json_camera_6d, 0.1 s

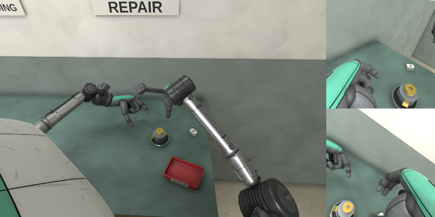R 19 1 739, -7 65 75, 6 -75 66, 43, tips 15 18 124, 24 76 125, 6 76 125, -10 40 66, -22 39 60. L -97 36 860, 59 80 14, -59 54 -60, 55, tips 15 1 124, 16 -95 126, 6 -43 74, -10 -40 66, -21 -39 60. Base. Camera 687, -2 -75 -66
{"right": {"position": [0.019, 0.001, 0.739], "rotation": [-0.995, -0.094, -0.015, 0.061, -0.750, 0.658], "gripper": 0.043, "thumb": [0.015, 0.018, 0.124], "index": [0.024, 0.076, 0.125], "middle": [0.006, 0.076, 0.125], "ring": [-0.010, 0.040, 0.066], "little": [-0.022, 0.039, 0.060]}, "left": {"position": [-0.097, 0.036, 0.860], "rotation": [0.552, -0.273, -0.788, -0.592, 0.537, -0.600], "gripper": 0.055, "thumb": [0.015, 0.001, 0.124], "index": [0.016, -0.095, 0.126], "middle": [0.006, -0.043, 0.074], "ring": [-0.010, -0.040, 0.066], "little": [-0.021, -0.039, 0.060]}, "base": [0.000, 0.000, 0.000]}

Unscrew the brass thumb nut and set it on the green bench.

{"right": {"position": [-0.008, 0.006, 0.759], "rotation": [-1.000, 0.022, -0.022, -0.031, -0.693, 0.721], "gripper": 0.043, "thumb": [0.015, 0.018, 0.124], "index": [0.024, 0.076, 0.125], "middle": [0.006, 0.076, 0.126], "ring": [-0.010, 0.040, 0.066], "little": [-0.021, 0.039, 0.060]}, "left": {"position": [-0.099, 0.036, 0.861], "rotation": [0.555, -0.263, -0.789, -0.592, 0.541, -0.597], "gripper": 0.055, "thumb": [0.015, 0.001, 0.125], "index": [0.016, -0.095, 0.126], "middle": [0.006, -0.043, 0.074], "ring": [-0.010, -0.040, 0.065], "little": [-0.021, -0.039, 0.059]}, "base": [0.000, 0.000, 0.000]}
